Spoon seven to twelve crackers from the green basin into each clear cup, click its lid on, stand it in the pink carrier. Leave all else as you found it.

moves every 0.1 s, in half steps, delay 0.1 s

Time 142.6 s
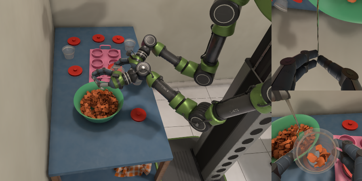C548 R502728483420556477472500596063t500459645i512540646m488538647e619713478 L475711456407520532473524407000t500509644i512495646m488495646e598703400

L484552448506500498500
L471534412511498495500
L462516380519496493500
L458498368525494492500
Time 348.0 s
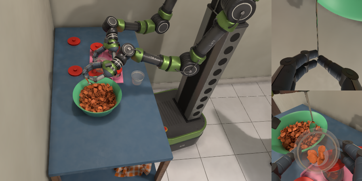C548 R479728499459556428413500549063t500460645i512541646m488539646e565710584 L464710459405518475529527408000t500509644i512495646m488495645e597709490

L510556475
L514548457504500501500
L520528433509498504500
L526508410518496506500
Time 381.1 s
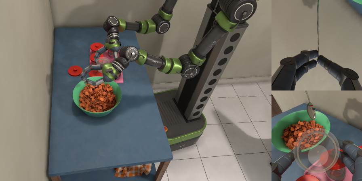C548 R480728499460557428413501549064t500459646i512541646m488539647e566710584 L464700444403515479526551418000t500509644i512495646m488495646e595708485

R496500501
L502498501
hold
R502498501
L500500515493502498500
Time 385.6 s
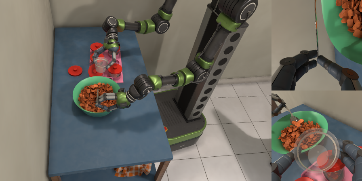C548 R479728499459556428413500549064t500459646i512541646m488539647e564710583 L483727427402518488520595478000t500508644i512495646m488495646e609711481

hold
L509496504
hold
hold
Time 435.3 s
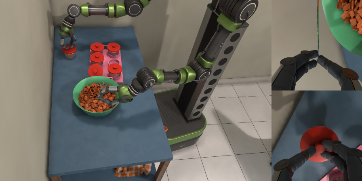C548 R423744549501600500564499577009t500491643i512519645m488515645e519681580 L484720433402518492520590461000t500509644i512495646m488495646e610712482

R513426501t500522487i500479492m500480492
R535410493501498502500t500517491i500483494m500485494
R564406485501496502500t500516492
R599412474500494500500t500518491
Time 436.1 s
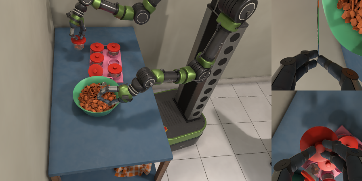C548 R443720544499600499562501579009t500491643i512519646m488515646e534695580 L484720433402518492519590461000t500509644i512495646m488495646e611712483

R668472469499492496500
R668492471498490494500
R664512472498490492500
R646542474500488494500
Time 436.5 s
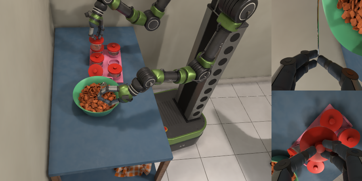C548 R471714539499600499558501582009t500491643i512520646m488515646e551704580 L484720433402518492519590461000t500509644i512495646m488495646e611712483

R620564475501488496500
R584572480502488499500
R550564487502490501500t500519490i500480492m500482492
R525542493501494504500t500515493i500483494m500485494
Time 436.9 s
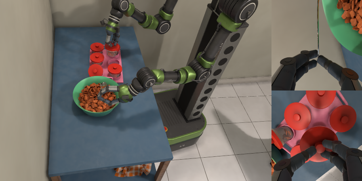C548 R493723535501600499552500585009t500491643i512520646m488515646e568711584 L484720433402518492519590461000t500509644i512495646m488495646e611712483

hold
hold
hold
hold
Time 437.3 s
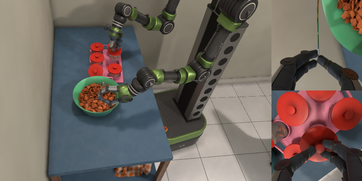C548 R495728534500600500550500587009t500490643i512519646m488515646e573712586 L484720433402518492519590461000t500509644i512495646m488495646e611712483

R502522501
R502544499
R502562501
R502562499500500500500
R502552501
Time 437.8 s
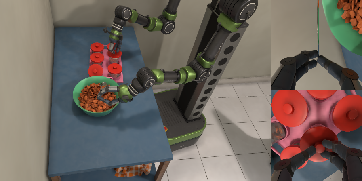C548 R495734534500600500550500587009t500490643i512519646m488515646e575712587 L484720433402518492519590461000t500509644i512495646m488495646e611712483

R502538501t500512495i500487496m500489496
R501520502t500504499i500496499m500496499
Rt500499500i500501500m500501500
Rt500498500i500502500m500502500
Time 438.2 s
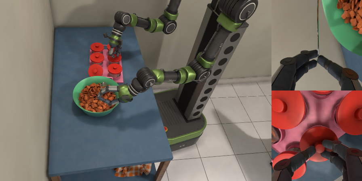C548 R496742534500600500550500587010t500490644i512520646m488515646e577713588 L484720433402518492519590461000t500509644i512495646m488495646e611712483

Rt500497500i500503500m500503500
Rt500497500i500504500m500504500
Rt500487500i500509500m500510500
Rt500488501m500511500
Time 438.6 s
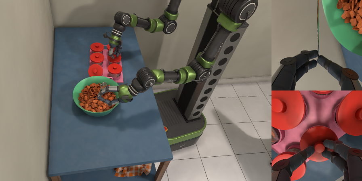C548 R495742534500600500550500587016t500486644i512523646m488518646e577713588 L484720433402518492519590461000t500509644i512495646m488495646e611712483

Rt500490501m500508500 Lt500475485i500520489
Rm500502501
hold
Rm500501500
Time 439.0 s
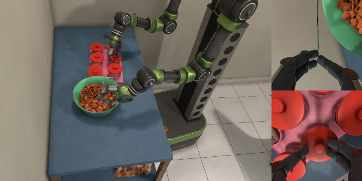C548 R496742534500600500550500587037t500475645i512530646m488527647e577713588 L484720433402518492519590461000t500509644i512495646m488495646e611712483

Rt500503499i500497500m500498499
Rt500507498i500494499m500495498
Rt500510497i500492499m500493498
Rt500507498i500493499m500494499
Rt500493502i500500501m500503502
R502486499 L503500497506496500500
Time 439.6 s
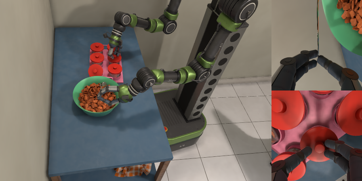C548 R495742534500600500550500587023t500483643i512524645m488521645e577713588 L484720433402518492519590461000t500509644i512495646m488495646e611712483

R502464499 L508506492516486500500
R498440501500490508500 L513512480529474499500
R495424503499474521500 L519518470541460498500
R487422505496458534500 L523522463548450496500
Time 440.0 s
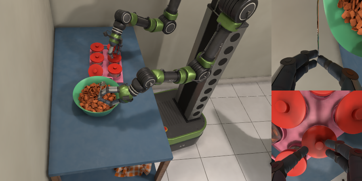C548 R495737534499600500549501587035t500474645i512526646m488525647e576712588 L485721431403518487522593469000t500509644i512495646m488495646e611712483

R481432507497448544500 L527524460552442495500
R478442510499444552500 L527526460552438495500
R476448510501444558500 L526526458550436495500
R474448513501446560500 L526526458548434494500
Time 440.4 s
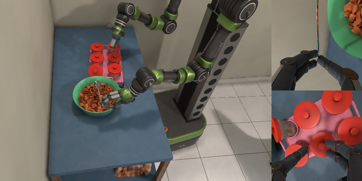C548 R492725535477597495523510597035t500473645i512526646m488526647e578713589 L489725424411528464528596505000t500509644i512495646m488495646e609711482

R472448511503448561500 L528526458546432492500
R472448511506450563500 L528526458545432490500
R472450511506454563500 L526524456543430491500
R474454511506462556500 L526524456541428489500
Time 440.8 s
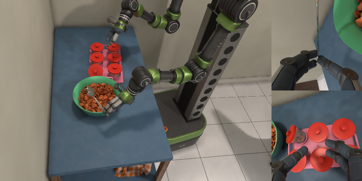C548 R486717536448584484488511599035t500473645i512526646m488526647e583713592 L494730416431543442522589541000t500509644i512495646m488495646e604710479

R480462509504470547500 L526524458536428488500
R487474507504480532500 L526524458534428487500
L526524458531426486500
R499494502500496508500 L527524460530426482500
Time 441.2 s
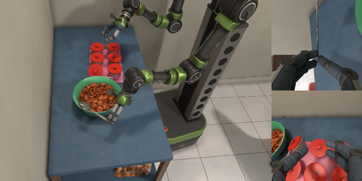C548 R482709538429566474466501594035t500473645i512526646m488526647e588713594 L499736408465563431502574567000t500509644i512495646m488495646e592705473

L527526462528426480500
L527528462527426478500
L528528464526426479500
L526534466524428479500
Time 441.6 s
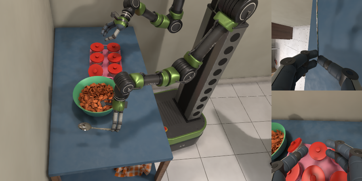C548 R482709538428564473465500594035t500473645i512526646m488526647e588713594 L504741402498575434482565574000t500509644i512495646m488495646e583699467

L524546473522434480500
L520560480518448483500
L512570491512468489500
L508568498
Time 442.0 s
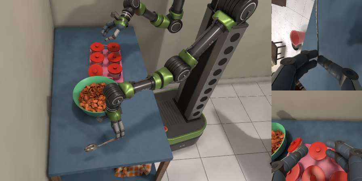C548 R482709538428564473465500594035t500473645i512526646m488526647e588713594 L508748397531581450460559571000t500509644i512495646m488495645e572688457

L505556503
L503534503
L502516501
L501504502i500521488
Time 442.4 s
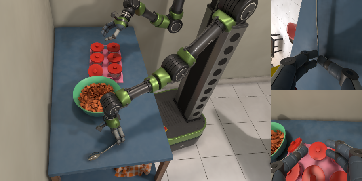C548 R482709538428564473465500594035t500473645i512526646m488526647e588713594 L509759397536581454457558569000t500509644i512495646m488495645e569684455

hold
hold
hold
L502494501t500487494i500511495m500513494
L502492501t500501500i500501500m500501500
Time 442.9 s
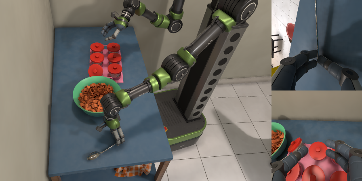C548 R482709538428564473465500594035t500473645i512526646m488526647e588713594 L509759397536581454457558570000t500509644i512495646m488495645e569684455

Lt500501500i500499500m500499500
L501492502t500502500i500497500m500497500
L495480512t500503499i500496499m500496499
L487464520t500508500i500489500m500490500
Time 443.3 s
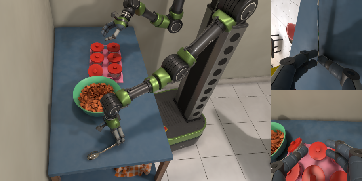C548 R482709538428564473465500594035t500473645i512526646m488526647e588713594 L509759397536582454457558570001t500511645i512493646m488493646e569684455

L482448527t500512500i500488500m500487500
L483438529t500507501i500493501m500493501
L486420524t500511501i500489501m500489501
L489402520t500515501i500484501m500485501
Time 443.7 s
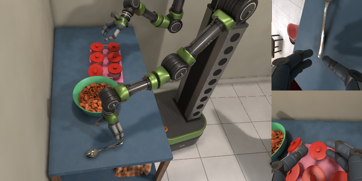C548 R482709538428564473465500594035t500473645i512526646m488526647e588713594 L506752400535582454457558570022t500521645i512483646m488482646e569685457

L491380515t500512501i500485500m500486500
L495372512t500507500
L496386509
L498412507
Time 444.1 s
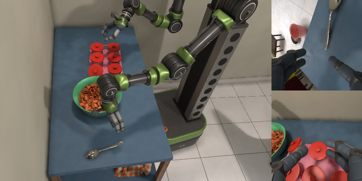C548 R482709538428564473465500594035t500473645i512526646m488526647e588713594 L504734403535582454457558570048t500534646i512469647m488469647e568685458

L499448504
L501474502
hold
L502496501
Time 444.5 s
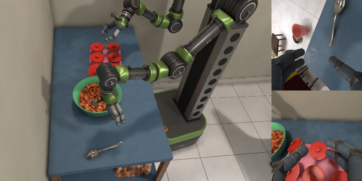C548 R482709538428564473465500594035t500473645i512526646m488526647e588713594 L504722404535582454457558570050t500534645i512467647m488467647e566684458

hold
hold
L497504503493512504500t500495500i500505500m500505500
L489508505488526509500
L482516509482548511500t500495500i500505500m500505500
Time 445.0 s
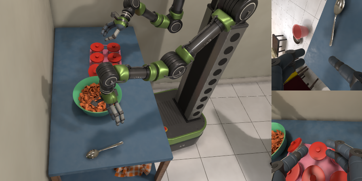C548 R482709538428564473465500594035t500473645i512526646m488526647e588713594 L503723404531581450460559570044t500531645i512470647m488470647e567685459

L478518510480562511500t500495500i500505500m500505500
L478518512479574507500t500493498i500506499m500505499
L479516514480578503500t500498500i500503500m500502500
L481514515483580496500t500493499i500506499m500505499
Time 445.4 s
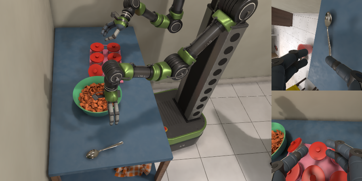C548 R482709538428564473465500594035t500473645i512526646m488526647e588713594 L499725405508576435481565574034t500525645i512475646m488475646e572691464

L481514515483582492500t500501501i500499500m500500501
L483512515485582489500i500499500
L485512514486582487500
L486512516490580484500m500499500
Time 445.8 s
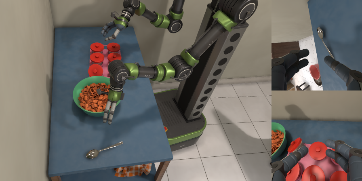C548 R482709538428564473465500594035t500473645i512526646m488526647e588713594 L495728407479570432519571567032t500525645i512476646m488475647e579697468

L487510514489580482500t500501500
L487510514491580480500
L487508514493580479500
L488506516494580479500
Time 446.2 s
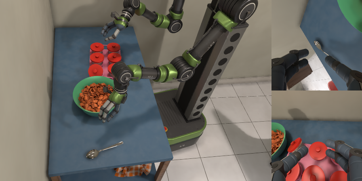C548 R482709538428564473465500594035t500473645i512526646m488526647e588713594 L491730410455570445557570542034t500526645i512475646m488475647e582699469

L488506516494580479500
L488506516496582478500
L488504516496582478500
L488504516498580478500
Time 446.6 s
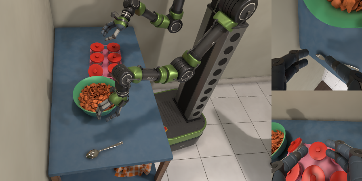C548 R482709538428564473465500594035t500473645i512526646m488526647e588713594 L489731412444575465576563513034t500526645i512475646m488475647e582699468

L488504516498580478500
L488504516498580478500
L489502515498580478500
L490502517498580478500
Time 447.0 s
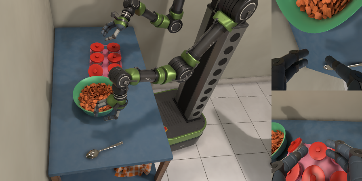C548 R482709538428564473465500594035t500473645i512526646m488526647e588713594 L486733415445583494580551470034t500526645i512475646m488475647e578695464

L492500517500580477500
L492500519500580477500
L492500519500580477500
L492500519498580478500
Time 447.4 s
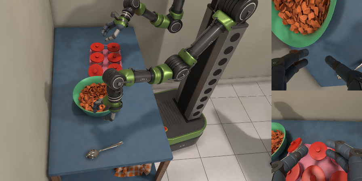C548 R482709538428564473465500594035t500473645i512526646m488526647e588713594 L485733419459590518564542436034t500526645i512475646m488475647e572690461

L492498519498580478500
L492498519499580480500
L494498518499574482500
L495498514500562484500
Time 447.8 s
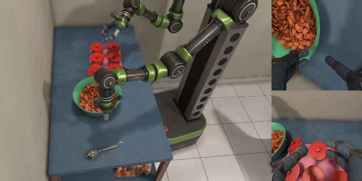C548 R482709538428564473465500594035t500473645i512526646m488526647e588713594 L484733422480593530537536414034t500526645i512475646m488475647e566684459

L497498511499546488500
L498498507498528494500
hold
hold
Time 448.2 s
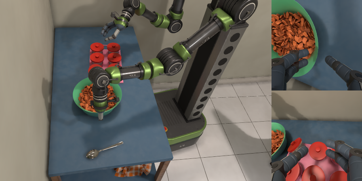C548 R482709538428564473465500594035t500473645i512526646m488526647e588713594 L483734423494594533516534407034t500526645i512475646m488475647e562679459

L502498501500500500500
hold
hold
L502520508
L502542514
